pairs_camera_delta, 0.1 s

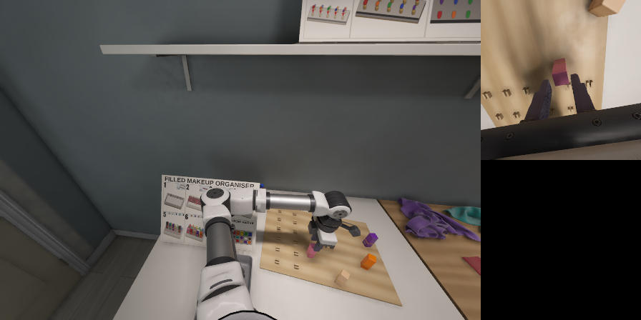R 287 318 611, 0 82 57, -14 57 -81, 30. Base. Camera 712, 0 -82 -57

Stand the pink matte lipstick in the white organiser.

position x=+0 y=+15 z=+10 rotation rx=+0.0 ry=-0.2 rz=-0.2 | base forward=+0 left=+0 turn_left=+0.0
